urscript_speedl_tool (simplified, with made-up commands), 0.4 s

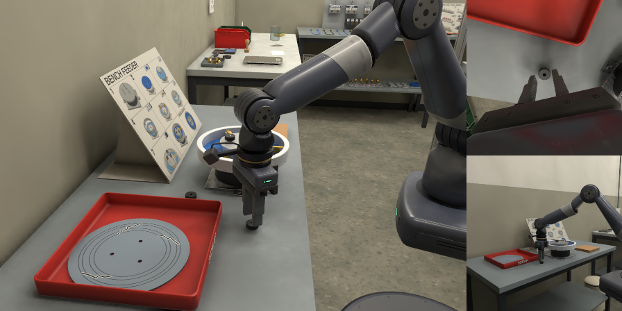R 46 445 665, 0 100 0, -39 0 92, 33. Camera 479, 1 42 91, 100 -1 0

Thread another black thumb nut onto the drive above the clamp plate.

speedl(in_tool([0.000, 0.001, 0.039, 0.00, 0.00, -0.02]), a=5)
rq_move(178)
